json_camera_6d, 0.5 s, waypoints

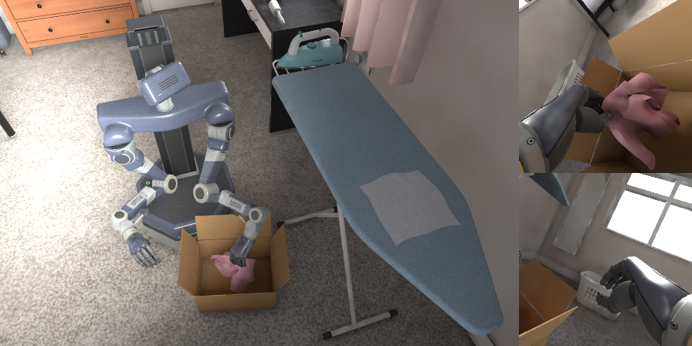R -412 346 1517, 60 78 18, 32 -2 -95, 18, tips 15 30 124, 21 63 126, 4 63 125, -12 64 122, -28 66 109. L -87 379 1653, 1 75 66, 67 -49 56, 0, tips 23 -51 120, 21 -67 125, 6 -44 124, -12 -53 122, -27 -55 109. Camera 1821, 0 -64 -77
{"right": {"position": [-0.412, 0.346, 1.517], "rotation": [0.736, -0.625, 0.260, 0.317, -0.022, -0.948], "gripper": 0.018, "thumb": [0.015, 0.030, 0.124], "index": [0.021, 0.063, 0.126], "middle": [0.004, 0.063, 0.125], "ring": [-0.012, 0.064, 0.122], "little": [-0.028, 0.066, 0.109]}, "left": {"position": [-0.087, 0.379, 1.653], "rotation": [-0.740, -0.439, 0.509, 0.672, -0.489, 0.556], "gripper": 0.000, "thumb": [0.023, -0.051, 0.120], "index": [0.021, -0.067, 0.125], "middle": [0.006, -0.044, 0.124], "ring": [-0.012, -0.053, 0.122], "little": [-0.027, -0.055, 0.109]}}

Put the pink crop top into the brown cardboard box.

{"right": {"position": [-0.412, 0.346, 1.517], "rotation": [0.736, -0.625, 0.260, 0.317, -0.022, -0.948], "gripper": 0.018, "thumb": [0.015, 0.030, 0.124], "index": [0.021, 0.064, 0.126], "middle": [0.004, 0.063, 0.125], "ring": [-0.012, 0.064, 0.122], "little": [-0.028, 0.066, 0.110]}, "left": {"position": [-0.087, 0.458, 1.747], "rotation": [-0.682, -0.540, 0.492, 0.731, -0.498, 0.467], "gripper": 0.000, "thumb": [0.019, -0.067, 0.111], "index": [0.020, -0.056, 0.121], "middle": [0.005, -0.038, 0.120], "ring": [-0.012, -0.054, 0.122], "little": [-0.027, -0.056, 0.109]}}
